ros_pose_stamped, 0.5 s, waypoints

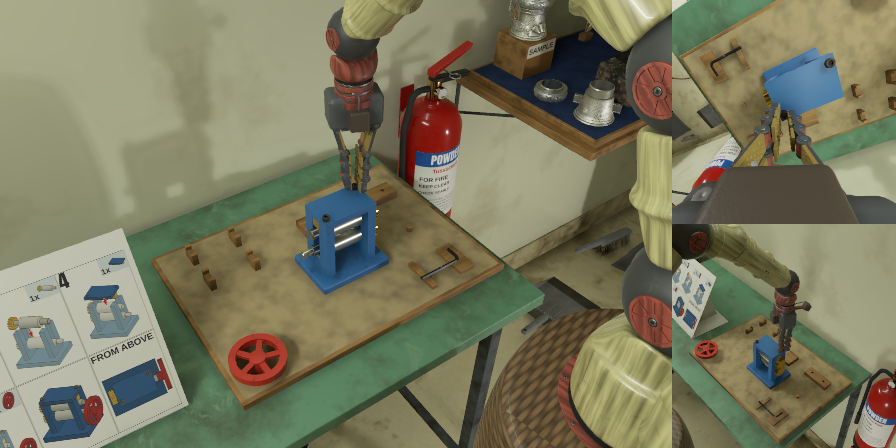R 621 -105 184, 0 0 -100, 52 85 0, 10. Base. Camera -43 548 880, 56 -51 -65, -69 -73 -2
pose: {position: {x: 0.6209, y: -0.1047, z: 0.1839}, orientation: {x: 0.270, y: 0.963, z: -0.002, w: 0.000}}
gripper: {position: 0.0104}
base: {forward: 0.0000, left: 0.0000, turn_left: 0.000}

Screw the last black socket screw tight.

pose: {position: {x: 0.6201, y: -0.1048, z: 0.1833}, orientation: {x: 0.752, y: 0.659, z: -0.002, w: -0.001}}
gripper: {position: 0.0005}
base: {forward: 0.0002, left: 0.0000, turn_left: 0.000}
